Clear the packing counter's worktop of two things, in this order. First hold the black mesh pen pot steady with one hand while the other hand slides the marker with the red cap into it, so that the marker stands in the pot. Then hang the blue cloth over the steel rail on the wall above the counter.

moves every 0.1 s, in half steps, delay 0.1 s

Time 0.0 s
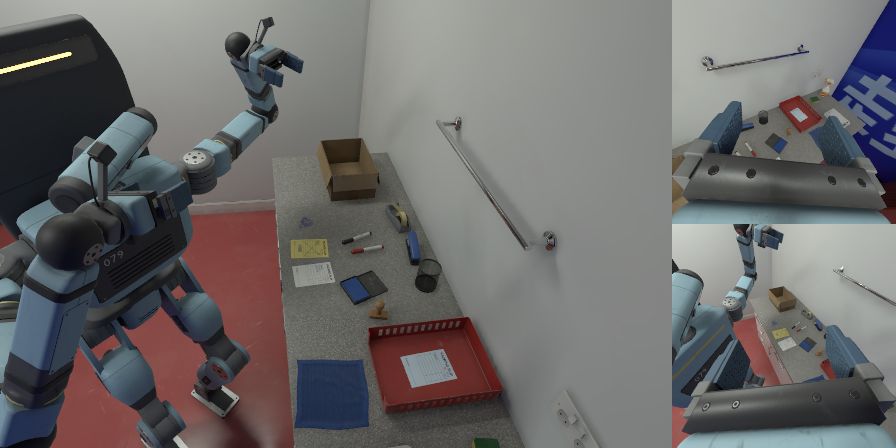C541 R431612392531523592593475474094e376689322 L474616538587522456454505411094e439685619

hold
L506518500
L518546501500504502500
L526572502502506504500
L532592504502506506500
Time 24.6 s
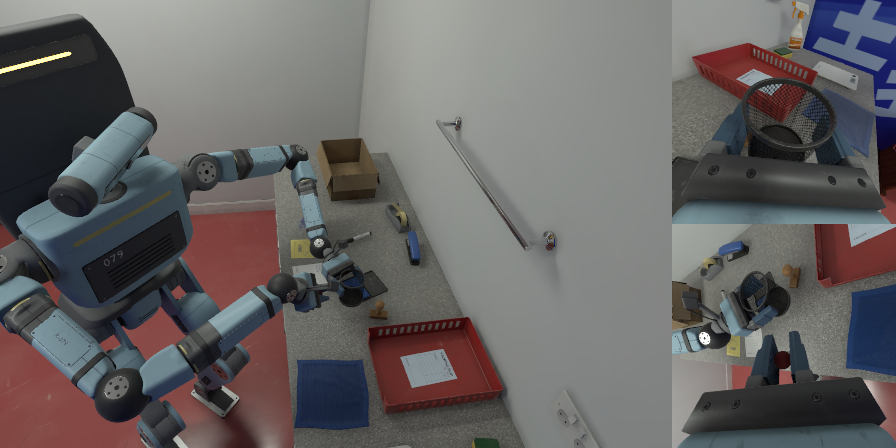C541 R499735443556570544530532410016e402709351 L517763463553517417416501446078e469722594

R483484543475482484500 L427564465500524500500e487554487
R495492546475482484500 L442570472500518502500e483562485
R507500550475482484500 L456568479500512502500
R527514546477486485500 L473556488500508500500
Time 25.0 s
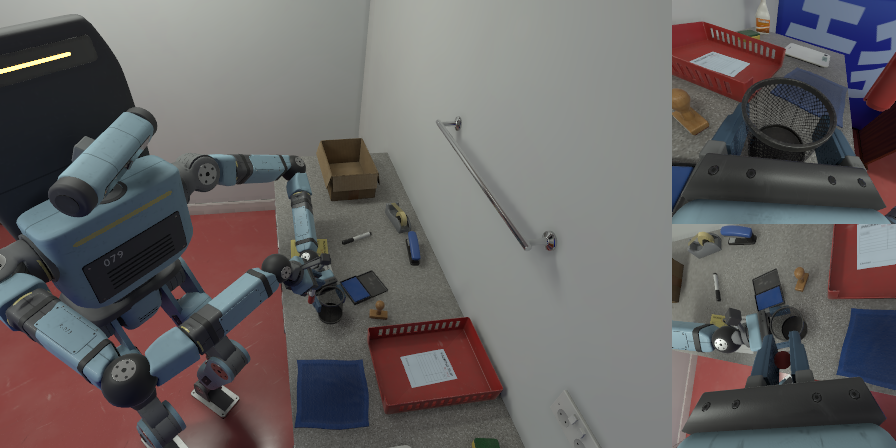C541 R499734453560571538545509411016e406703357 L505778457542518411410500457078e466734591

R547524539483490489500 L490540495
R546526531489492493500 L498524500
R535520520494496496500
R519510509498498498500
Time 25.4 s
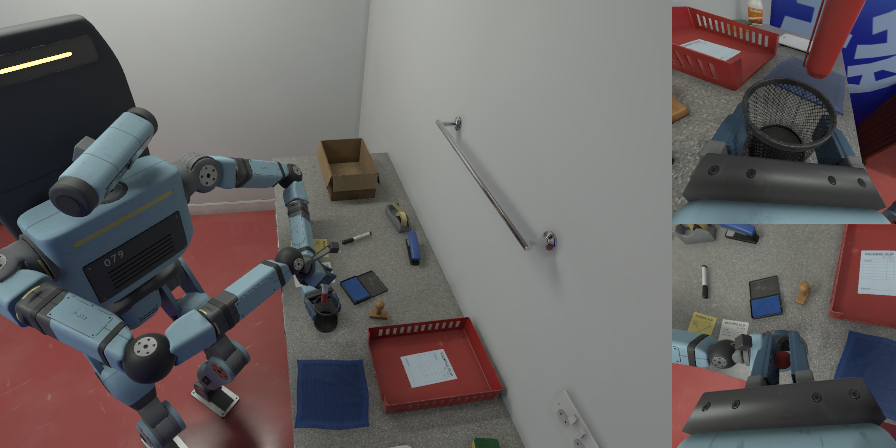C541 R508739459561571535549501413016e412703369 L505782457542517411409500458078e463739590

R506504504
hold
L500502500
hold
R502516498
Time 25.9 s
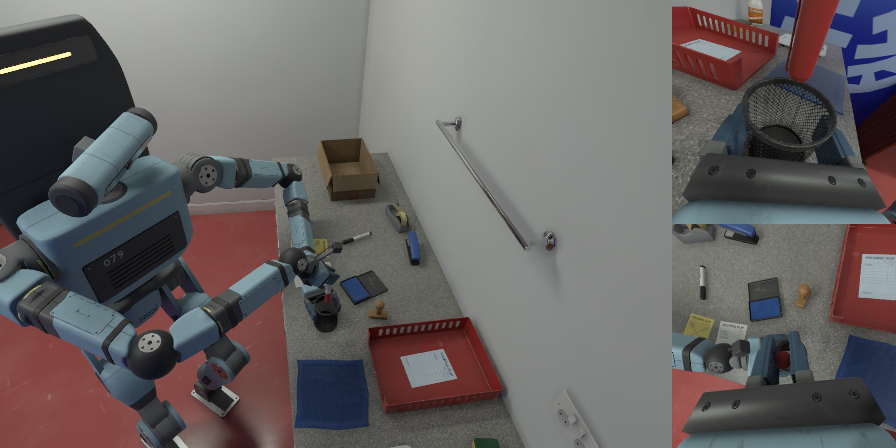C541 R508739459561571535550500413016e412703370 L505782457542517411409500458078e463739590

R502540494
R502558494
R502570496
R500572498e496532506
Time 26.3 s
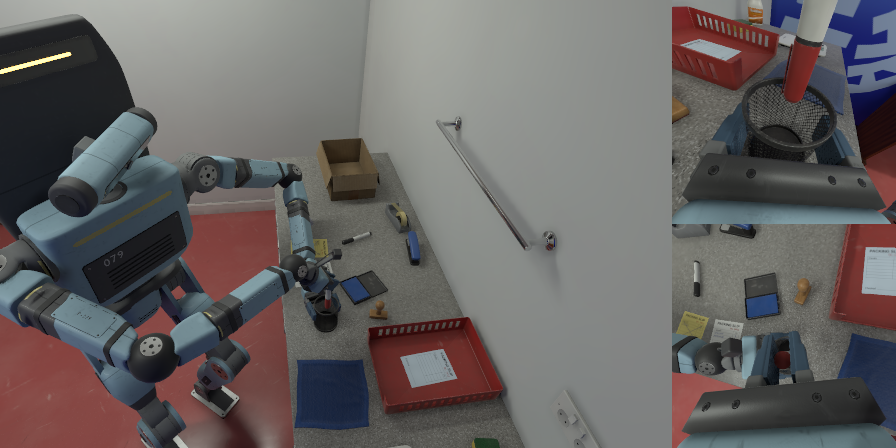C541 R508749458561571536550501413016e411710370 L505782457542517411409500457078e463739590

R500568500
R500558500
R500550500
R500540500
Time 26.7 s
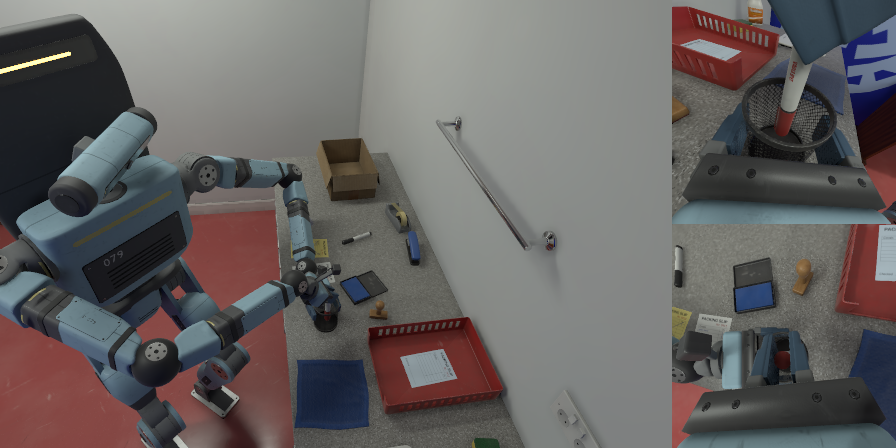C541 R508764458561571536550501413016e410717372 L505782457542517411409500457078e463739590

R500528500
R500516500
R500506500
hold
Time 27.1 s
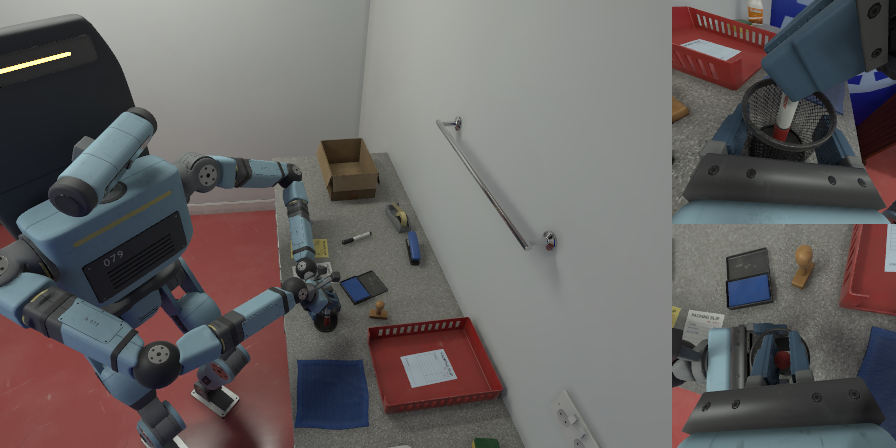C541 R508768458561571536550500413016e410719372 L505782457542517411409500457078e463739590

hold
R500504500498500500518
hold
hold
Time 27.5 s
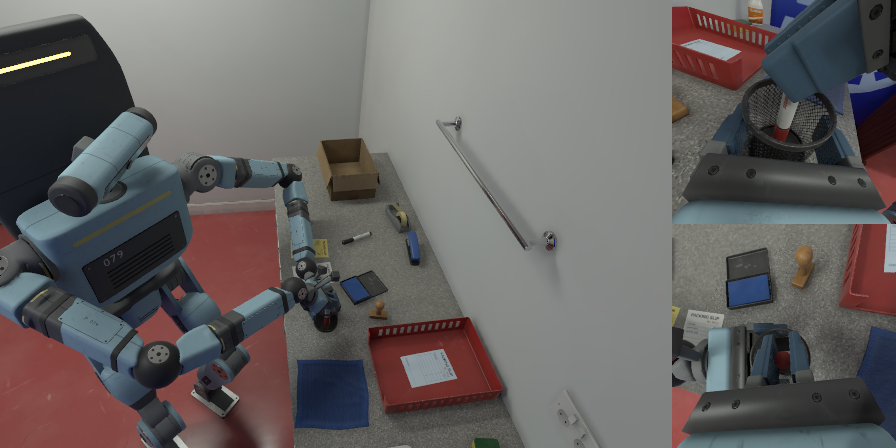C541 R508768458561571535550500413034e410719372 L505782457542517411409500457078e463739590

hold
R498494498
R485474491
R471454480
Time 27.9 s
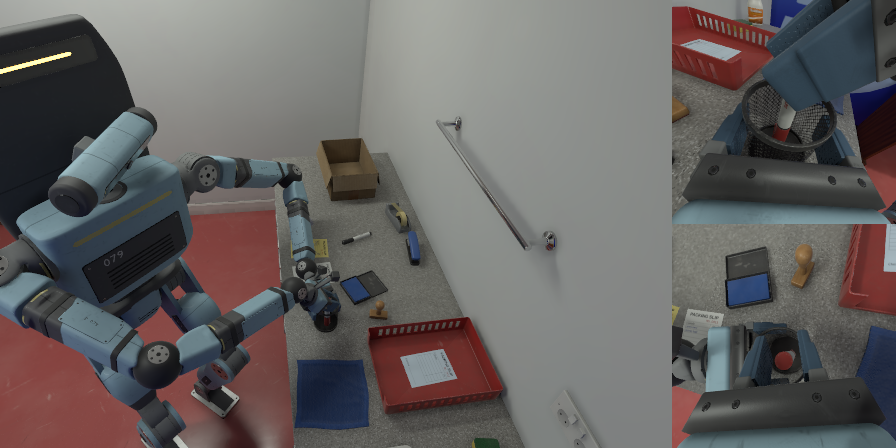C541 R506764457561571535550500413034e409718370 L505782457542517411409500458078e463739590

R454446467500502500500
R439450454500504502500e473470428 L502494500
R430462445500504504500e465470420 L508468503500498500500
R428474437498504504500e456478419 L519440509500494500500
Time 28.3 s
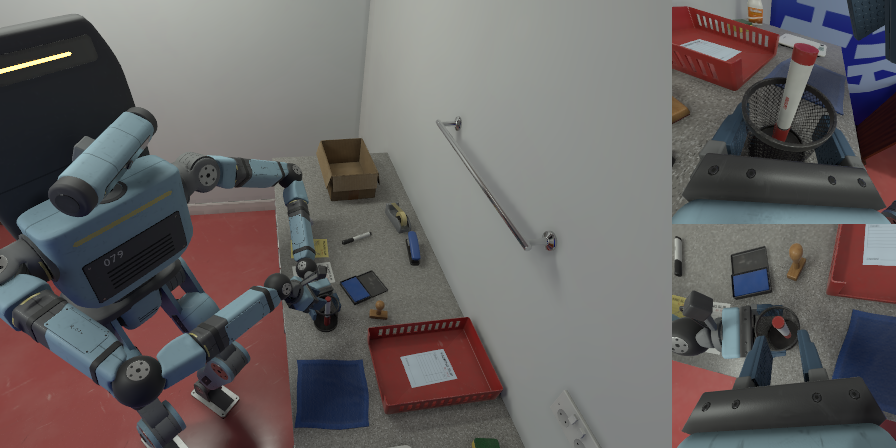C541 R492755446561572533547500412034e403711355 L506777458543517411410500456078e464737590

R426480435498506504500e453488425 L537426518500490500500
R424482435498506504500e449486427 L556422526500484500500
R426482435498504504500e445480427 L572432533500478500500
R426482437498504504500e441480430 L585450540500474500500
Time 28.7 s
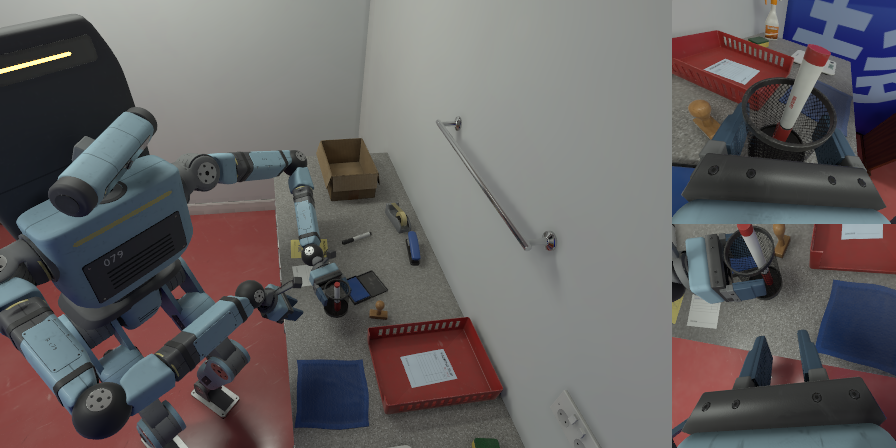C541 R477751434561573530544500410034e392708338 L517763463553518417416500446078e469723593

R426482437498506504500 L591466544500472500500
R426482435498506504500 L595476548500472498500
R425482435498506504500e432482440 L597486548500470498500
R425482435498506504500e428478443 L597492548500470500500
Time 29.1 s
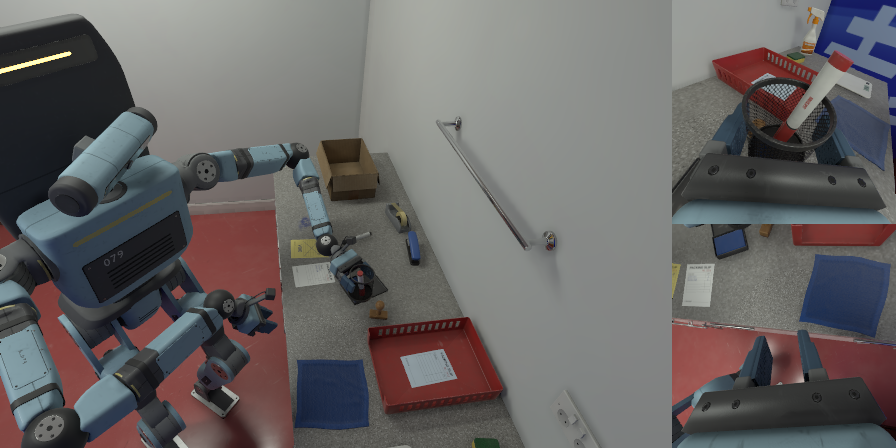C541 R458746417560575526539500408034e377705324 L541757475571517432431500427078e470718594

R425482435498504504500e422478445 L598496550500470500500
R425482435498504504500e418478449 L598500550500468500500
R425482435498506504500e412478450 L596502550500468500500
R428484437498506506500e415480460 L593504548500470500500
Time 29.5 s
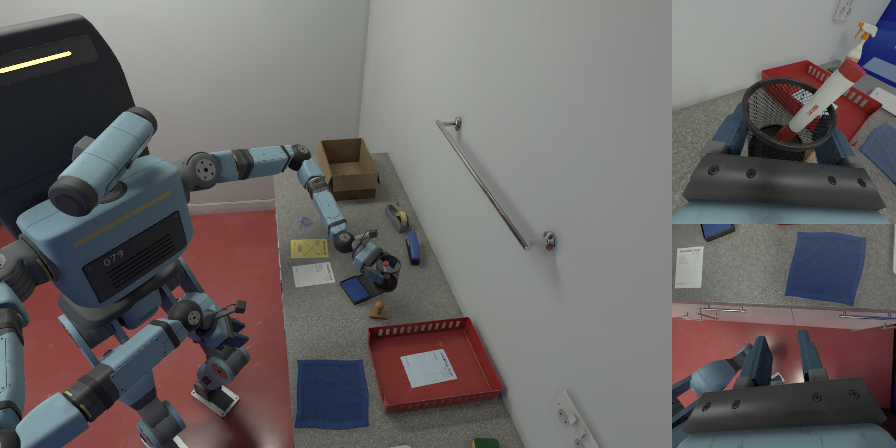C541 R444742405560577523536500407034e359700312 L560757485584518449448500415078e473720591

R436486444500504504500e415482464 L596508550500470500500
R447486453500504502500 L596516550500470498500
R462492466498504504500 L591526546500470498500
R476494478 L587538544500472500500
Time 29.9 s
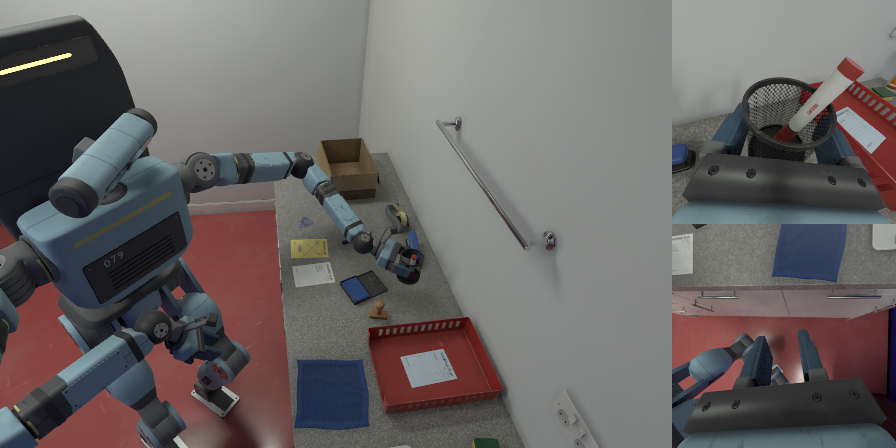C541 R431739394558579520533500406034e344697306 L584761497594517471471500404078e476726584

L577556539500476500500
R498500498 L562570532500480500500
L546574525500484500500
L531566518500488500500
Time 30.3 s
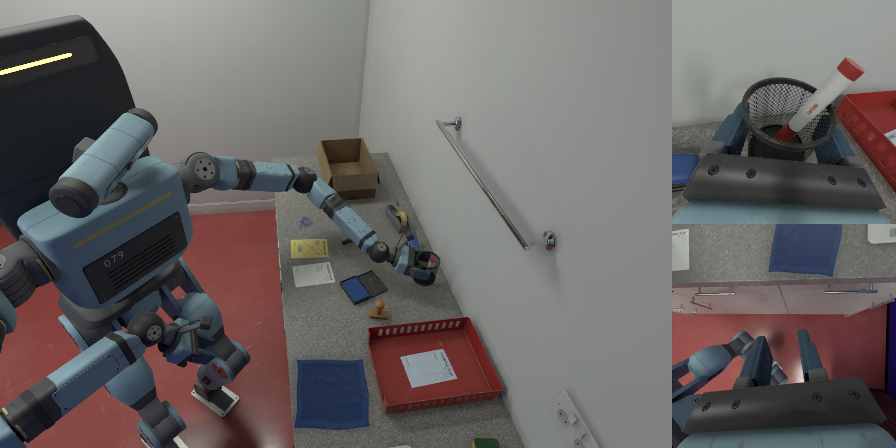C541 R431739393558579520533500406034e341696306 L597776504597517485485500401078e479736573

L515550507
L502534502
L498518500
hold
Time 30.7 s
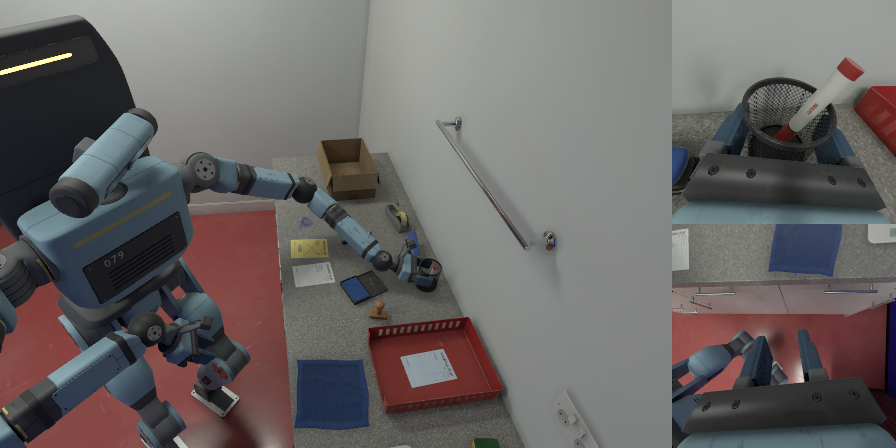C541 R431739393558579520533500406034e341696306 L598782505598517486486500401078e479741569

hold
hold
L500502498500500500516
hold
hold
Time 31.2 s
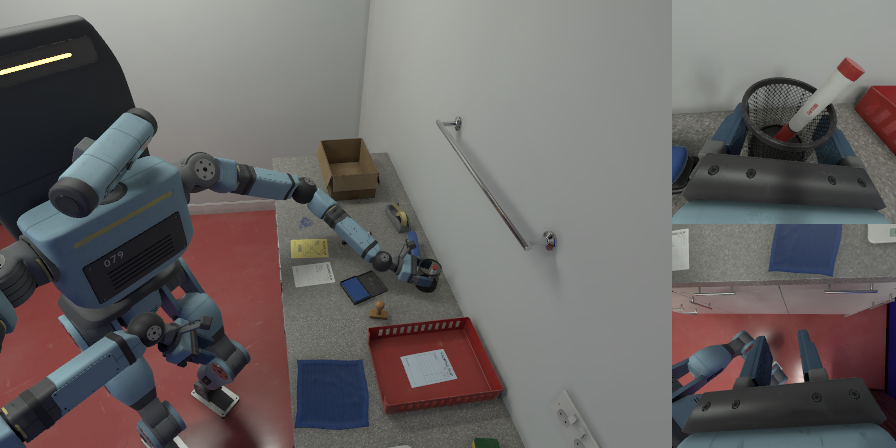C541 R430739393558579520533500406034e341696306 L598782504598517486486500401094e479741569

hold
hold
L480494503e497484516
L452488507
L428478509
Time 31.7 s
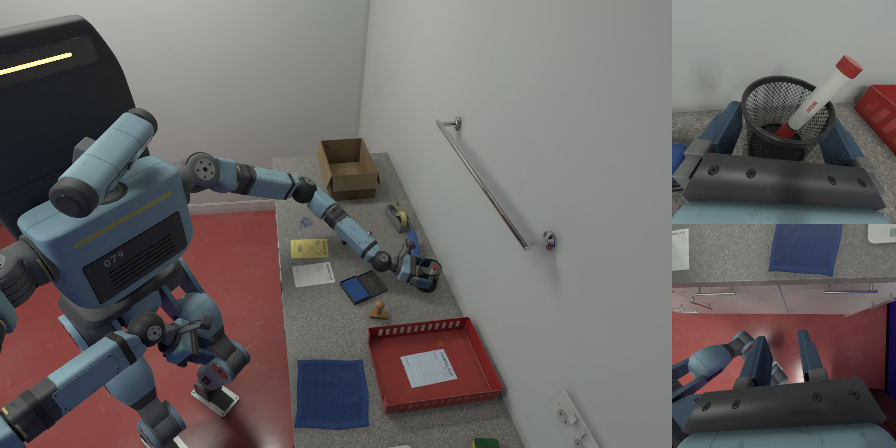C541 R431739393558579520533500406034e342696306 L593781505598517486486500401094e477738573

L410472506500502502500
L413460488502504506500
L425450465505506510500
L436444444507510512500
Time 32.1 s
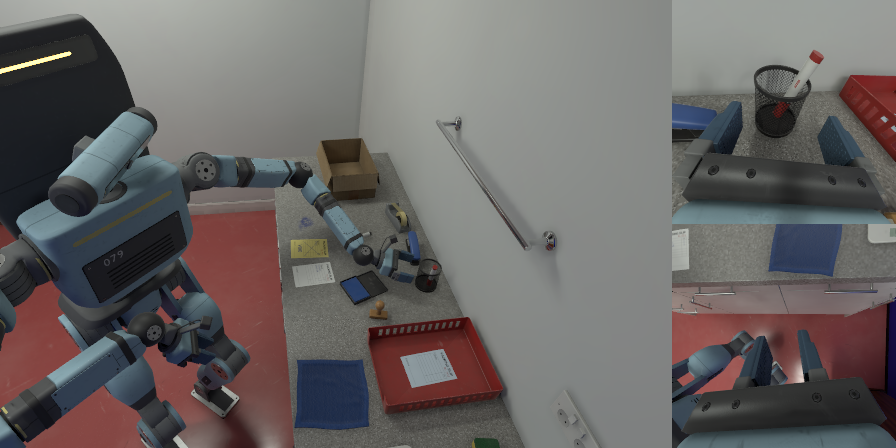C541 R430739393558579520533500406034e341696306 L575772502596522484484501401094e474729585

L439444434507512514500
L439456430507512516500
L435472424507514516500
L431488420509516517500
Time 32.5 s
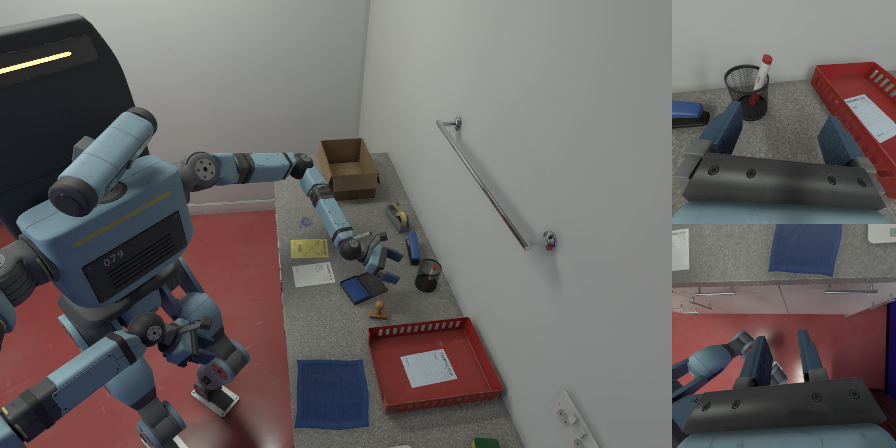C541 R430739393558579520533500406034e342696306 L560763487591533477474504404094e476724585

L430498418509514517500
L430506418507514518500
L431512420507516518500
L429516421507514518500
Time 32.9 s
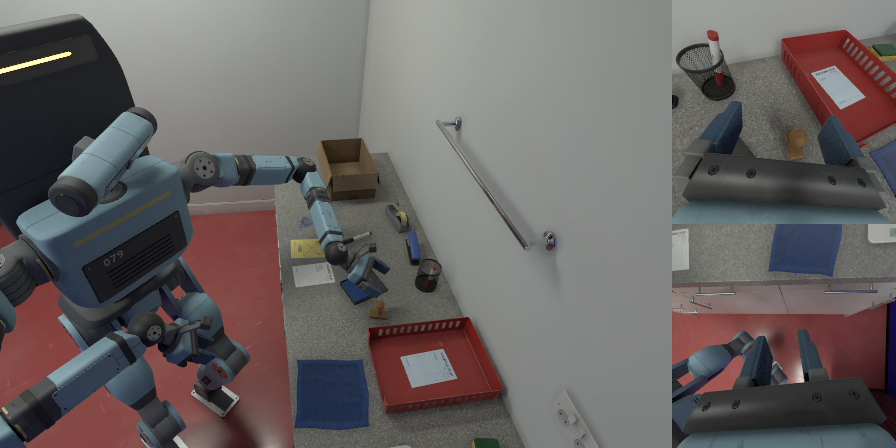C541 R430739393558579520533500406034e342696306 L545764469583547469462506408094e479728579

L429518421509514517500
L431522420509514517500
L431522422507514520500
L429522423507514520500
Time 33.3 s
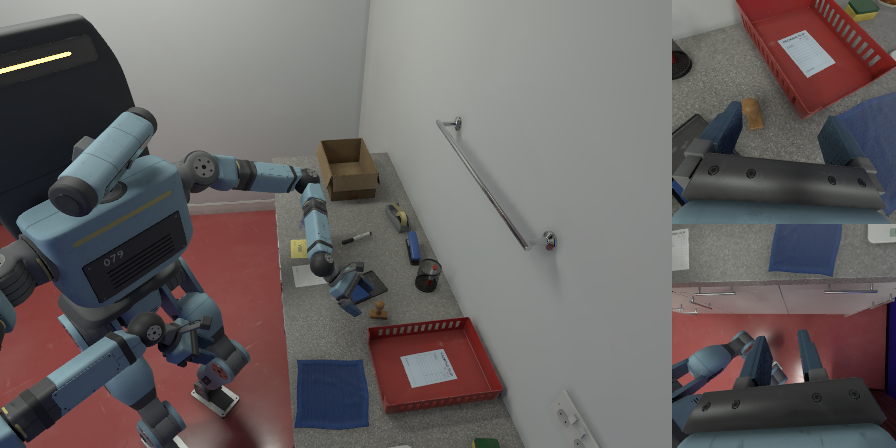C541 R430739393558579520533500406034e342696306 L531768453574558465453506412094e483735567

L431520422509514517500
L429522423509516517500
L429522423507514518500
L431522422507514518500
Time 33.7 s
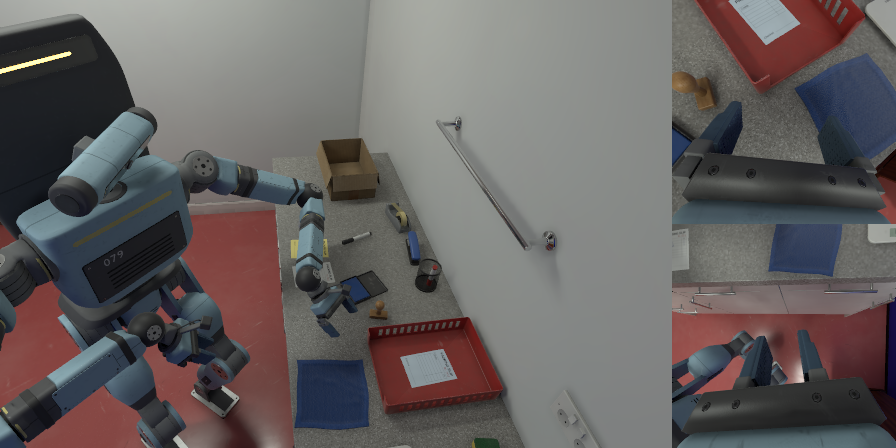C541 R430739393558579520533500406034e342696306 L513773434559571462442504419094e486742552

L429522423509514517500
L433518430507514516500
L442518438507512514500
L455514451505508512500
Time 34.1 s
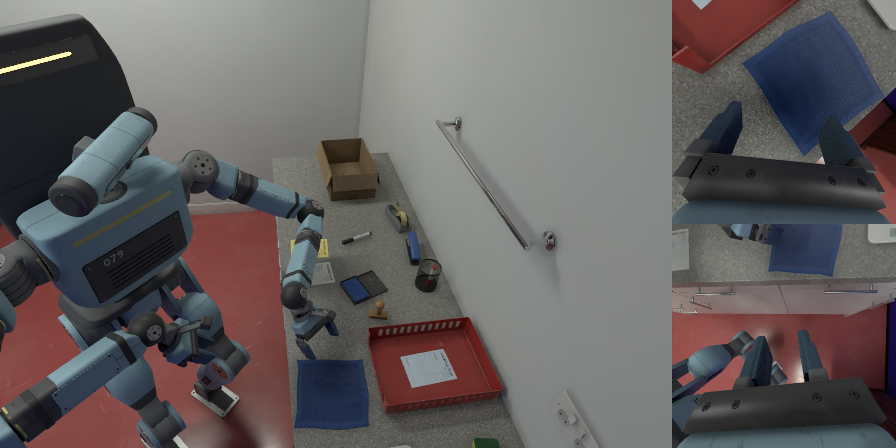C541 R430739393558579520533500406034e341696306 L499777420547579461434502425094e487747536

L468508466503506508500
L483504481502504506500
hold
L500500500
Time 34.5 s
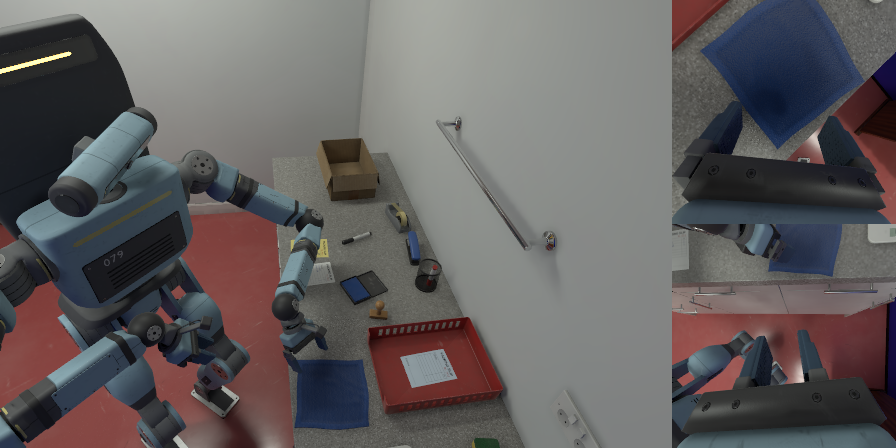C541 R430739393558579520533500406034e341696306 L493779413541583461431500427094e486748530

hold
L500502500500500500460
L500518500500500500460
L500540500500500500460
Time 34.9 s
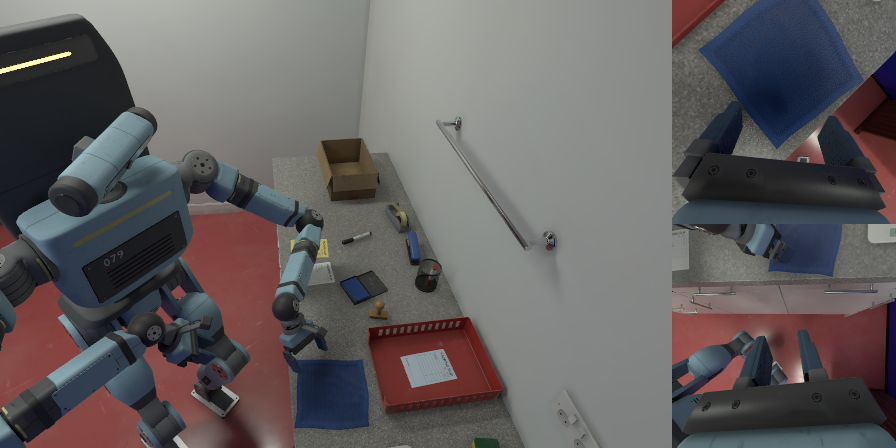C541 R430739393558579520533500406034e341696306 L493782413541583462431500427069e486748530

L500552500500500500470
L500554500
L498546502
L500532502
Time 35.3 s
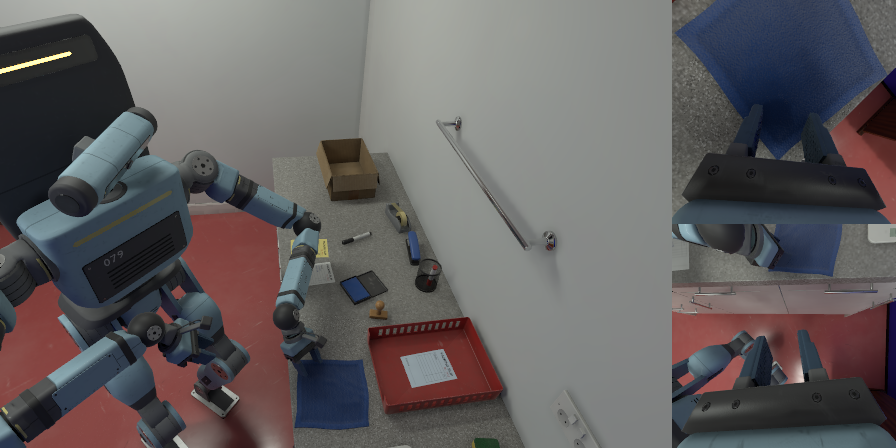C541 R431739393558579520533500406034e341696306 L493793413541583461431500427050e484752531

L500516500
L500506500
L500506500500500500500
hold
L500506500500500500490
L500506500500500500490
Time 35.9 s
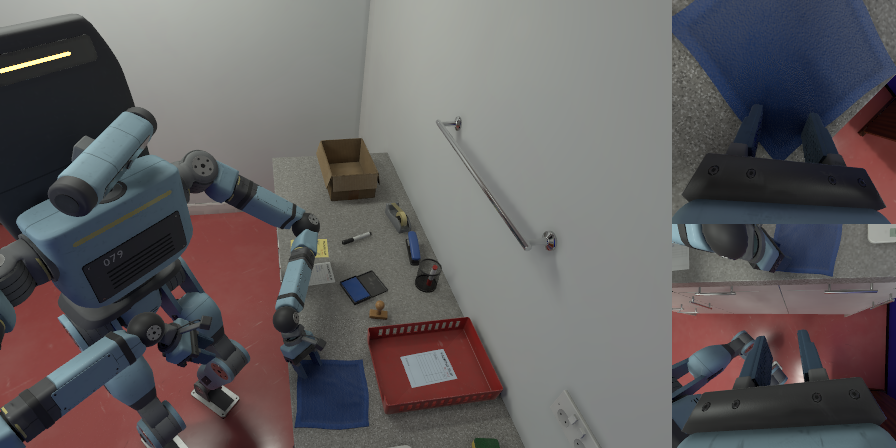C541 R430739393558579520533500406034e341696306 L493793413541582461431500427050e483753531

L500506500500500500490
L500506500500500500490
L500506500500500500490
L500506500500500500490
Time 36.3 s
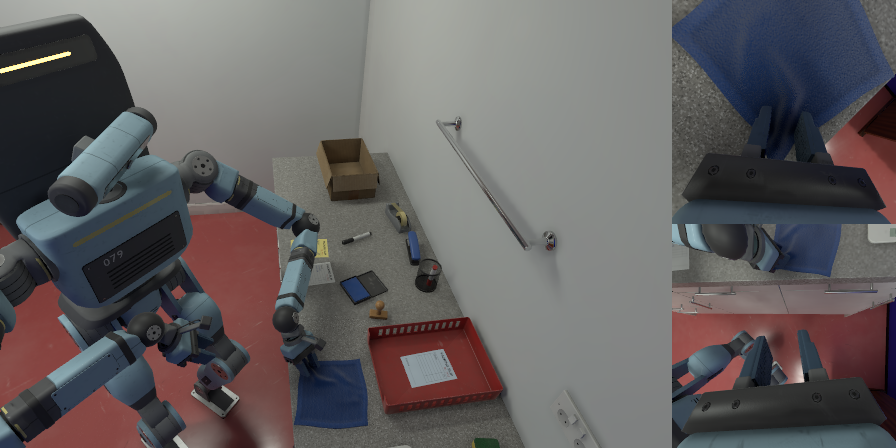C541 R430739393558579520533500406034e341696306 L493793413541582461431500427030e483753531

L502506500500500502490
L502506502500500502490
L500506502502500500490
L500506500502500500495
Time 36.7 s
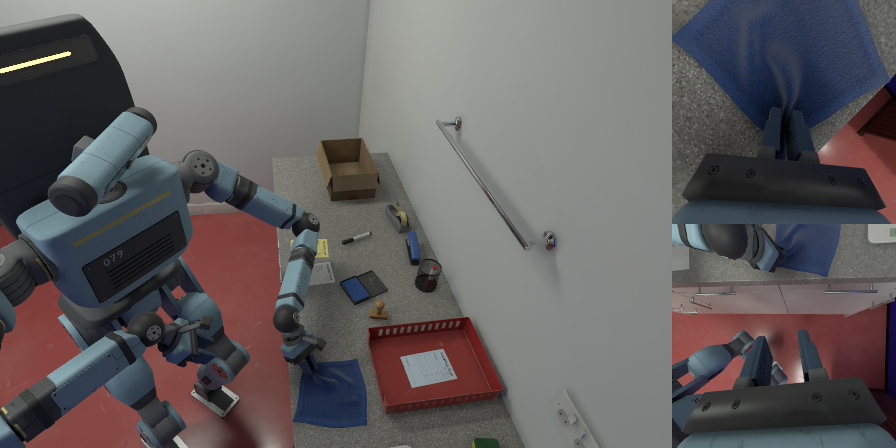C541 R430739393558579520533500406034e341696306 L493793413541582461431500427011e483753531

L500506500500500500495
hold
hold
hold
L500506500500500500490
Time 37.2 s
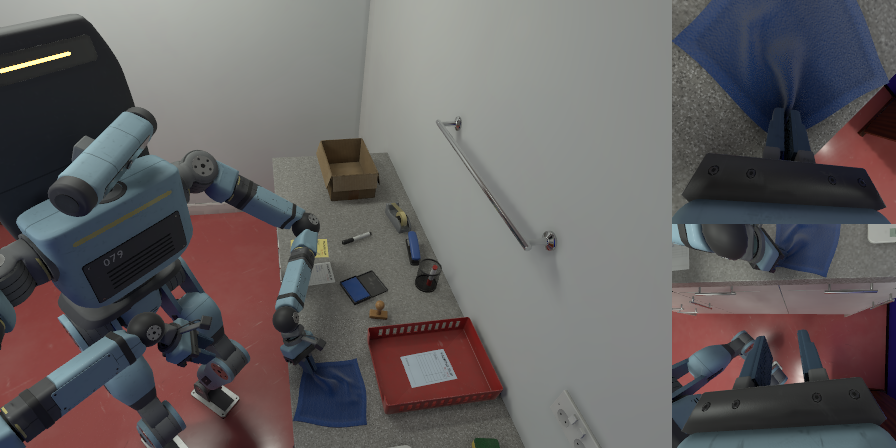C541 R430739393558579520533500406034e341696306 L493793413541582461431500428005e483753531

hold
hold
hold
L504476498500496498500
L508444495500494496500
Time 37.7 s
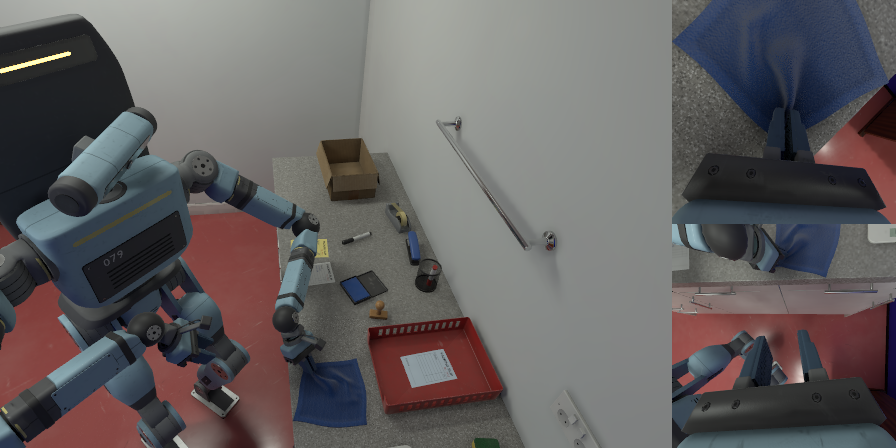C541 R430739393558579520533500406034e341696306 L493791413542582461432500427005e483752531

L511414491498492494500
L513396491497490492500
L513392491497490492500
L514392493497490490500
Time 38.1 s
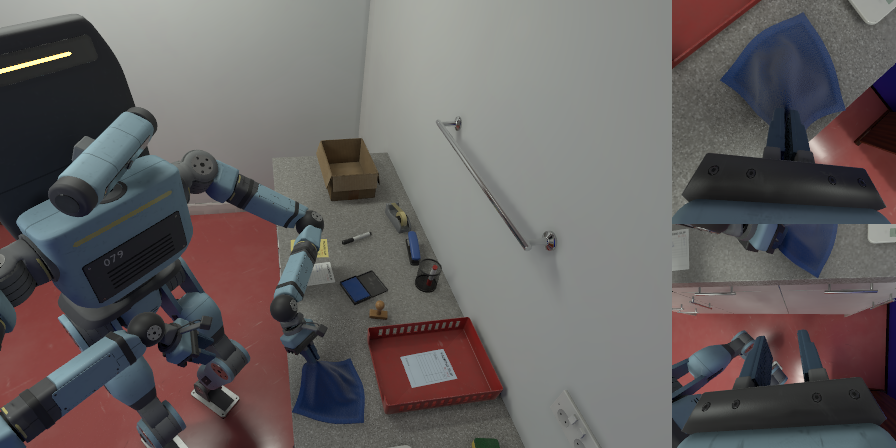C541 R430739393558579520533500406034e341696306 L497767411550578463438503422005e488746527

L518394499497490490500
L523396509497490490500
L527396520497488490500
L532400528497488490500
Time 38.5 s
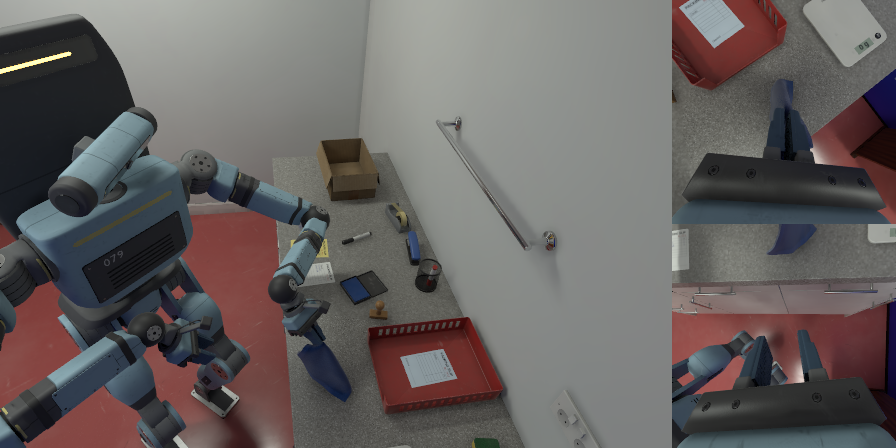C541 R430739393558579520533500406034e341696306 L502743414559573465445505417005e493737525

L536404536497488490500
L539408542497488488500e513466519
L539410547497488488500e512464525
L542412551497488490500
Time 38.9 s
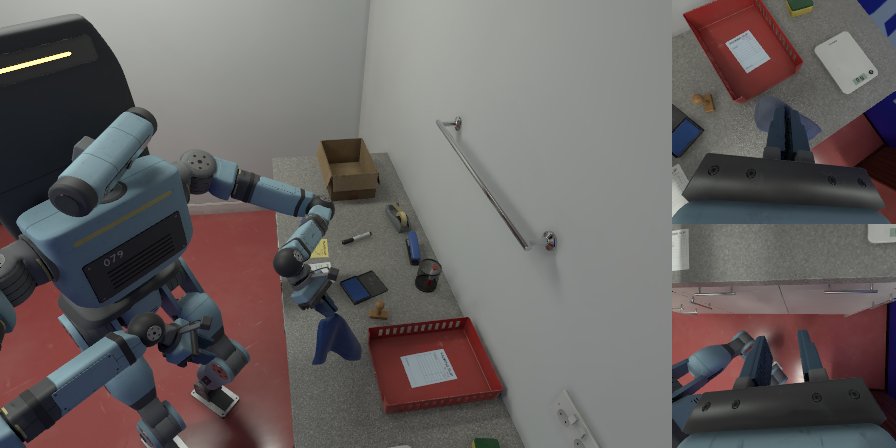C541 R431739393558579520533500406034e341696306 L509725422566568469452507413005e496728529

L544414553497488490500
L544420555497488488500
L546420559497488488500
L546422563497486490500
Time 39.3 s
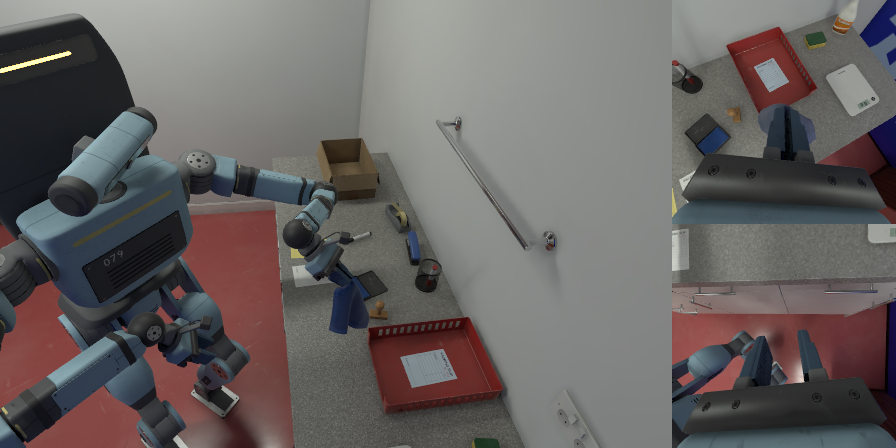C541 R431739393558579520533500406034e341696306 L519707435574561473460509409005e498718538

L546424565497486490500
L546424563497488488500
L546424563497488488500
L546424563495488490500
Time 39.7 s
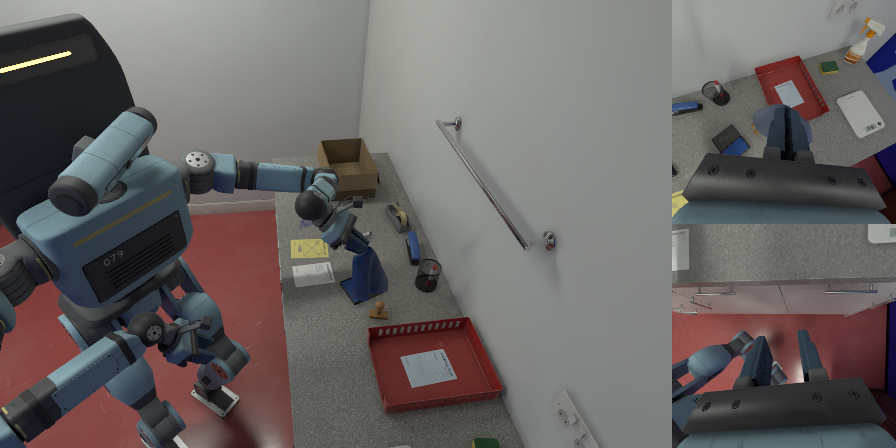C541 R430739393558579520533500406034e341696306 L530689449581555480470510405005e498710547

L546422563495488490500
L546422565497488488500
L546424563497488488500
L544424563497488488500
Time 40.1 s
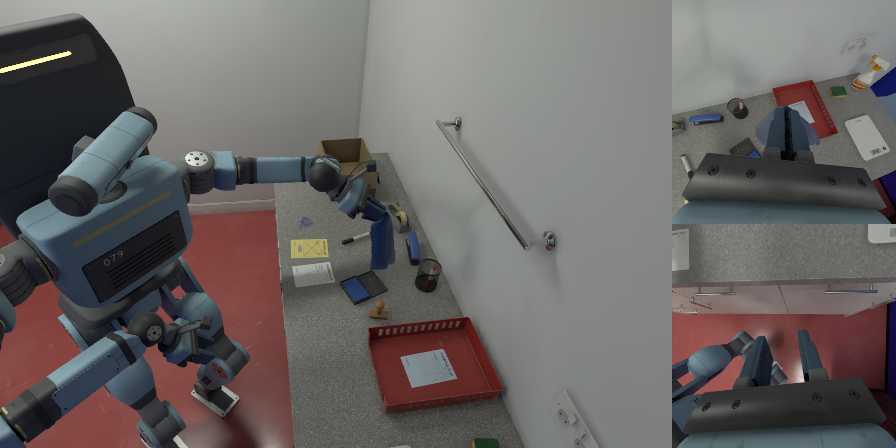C541 R430739393558579520533500406034e341696306 L541670465587547486480509402005e497703555

L544424565497488488500
L544424563497488488500
L546424563497486490500
L546422563495488490500
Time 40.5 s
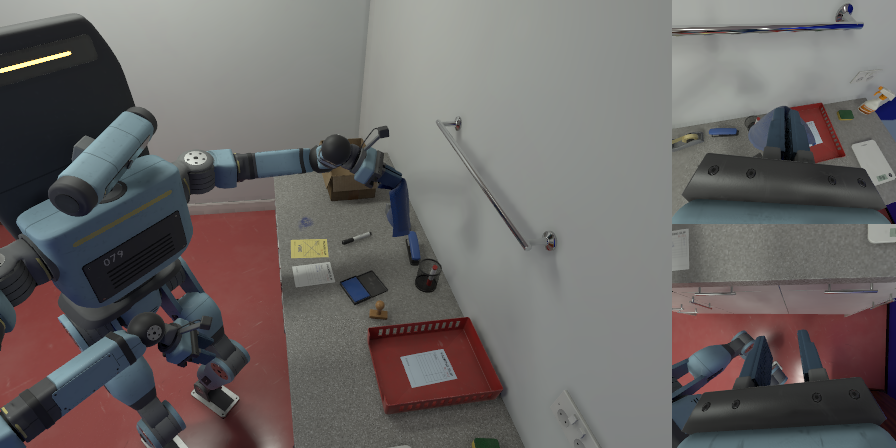C541 R430739393558579520533500406034e341696306 L552653479592539494490508401005e496697560

L544422563495488488500
L544424565497488488500
L544424565497488488500
L544424565497488488500
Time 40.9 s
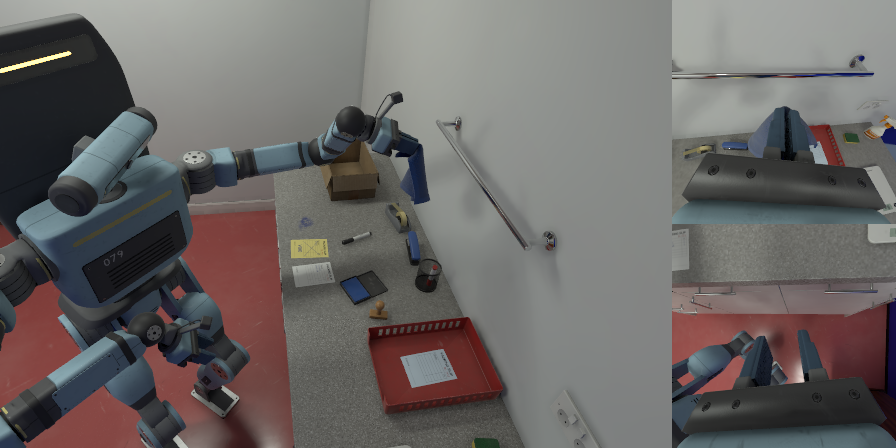C541 R430739393558579520533500406034e341696306 L560638492595532500498506400005e495691562

L544424563497488488500
L544424563497488488500
L546424561497488490500
L546428561497488490500
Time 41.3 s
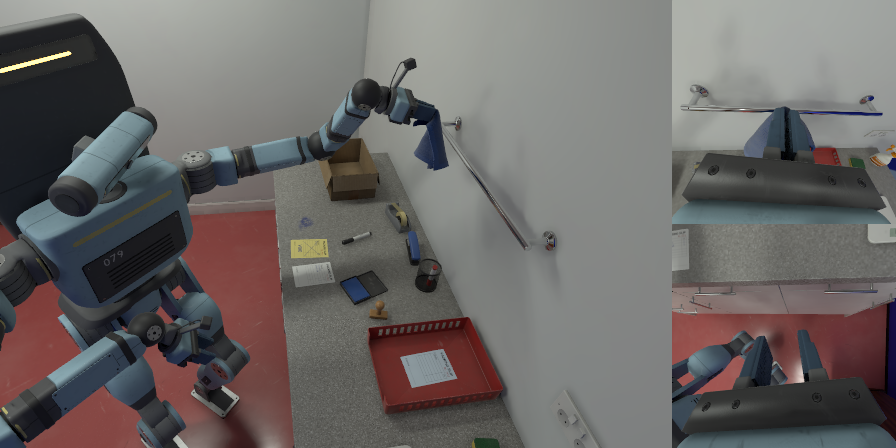C541 R430739393558579520533500406034e341696306 L572618508597524508508503400005e496685561

L552434559497490488500
L558442554497490488500
L565456546497492488500
L571468537499494490500
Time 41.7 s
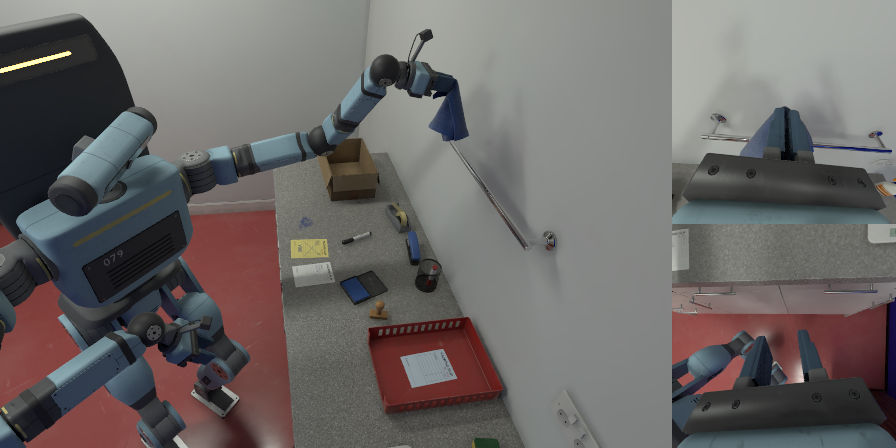C541 R430739393558579520533500406034e341696306 L586607520598517514514500401005e496679557

L574482527501496490500
L575496517499498492500
L575502513499498492500
L571506509501500492500
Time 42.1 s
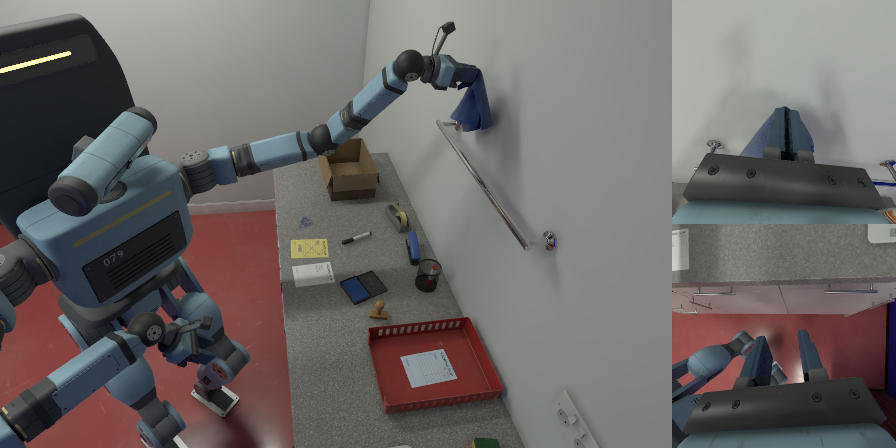C541 R431739393558579520533500406034e341696306 L601605524598512516516500401005e498675550

L557506506
L538504505500500496500
L518502501
hold
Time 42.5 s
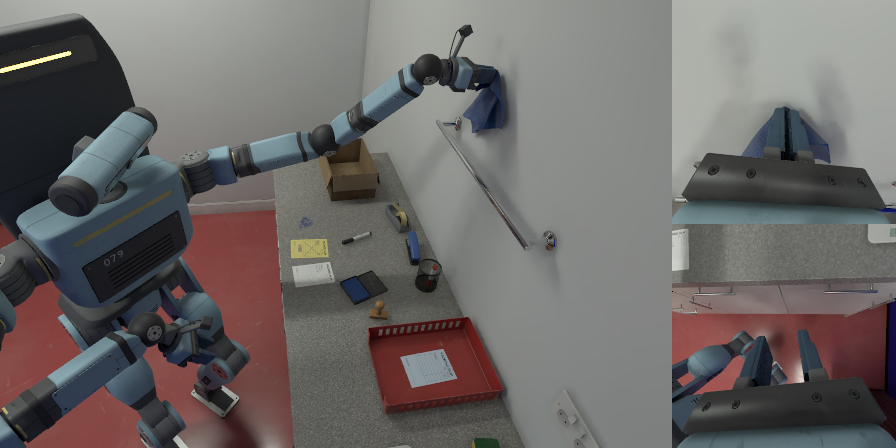C541 R431739393558579520533500406034e341696306 L610606525598509515515500401005e499672546

hold
hold
L502530500498498506500
L502560500499498512500
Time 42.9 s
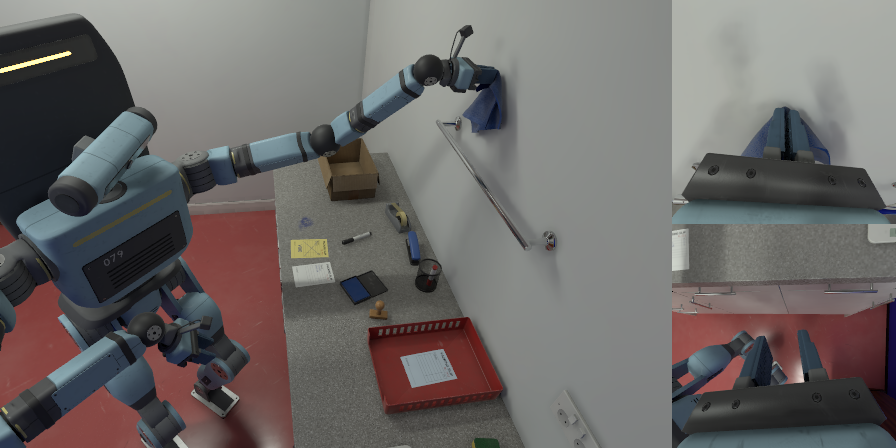C541 R430739393558579520533500406034e341696306 L610609525598511516516500401005e499674547

L502578502497500516500
L500586502497500518500
L500586500497500518500
L500582498497500516500
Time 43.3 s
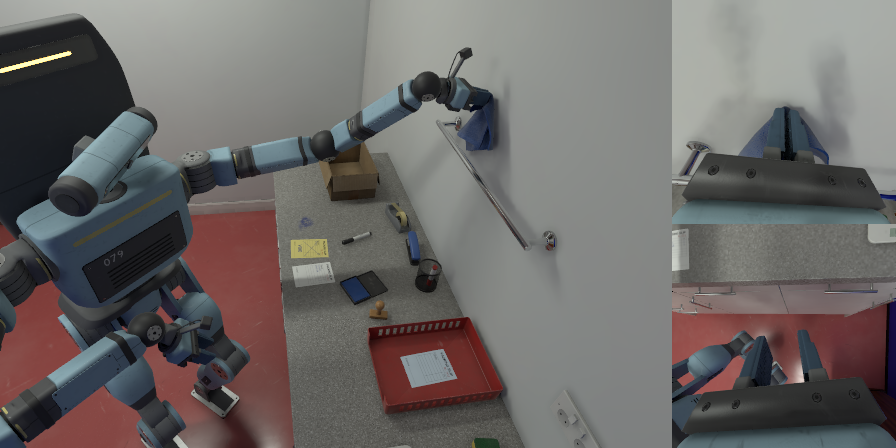C541 R430739393558579520533500406034e341696306 L610629525596525515516500401005e498682552

L498580500497500516500
L498580500497500516500
L500578500497500516500
L494572498497500516500
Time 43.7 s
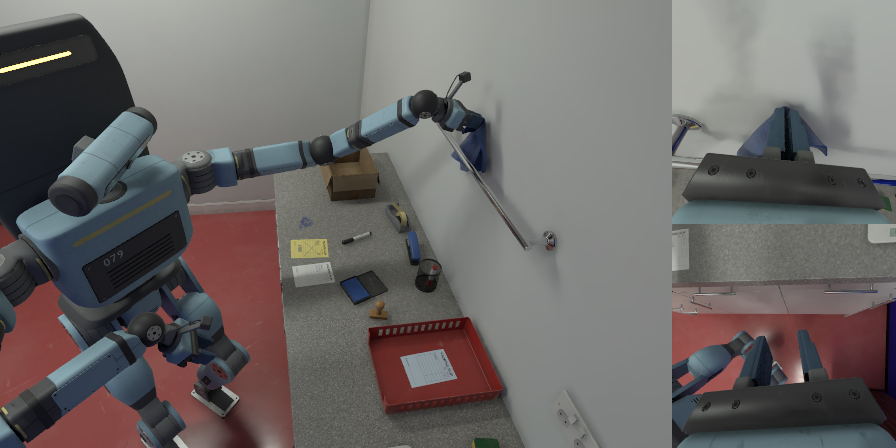C541 R430739393558579520533500406034e341696306 L609645525593535515516500401005e497690557

L472554496497500514500
L447530491497500512500
L431514491499500512500
L427508489499500510500
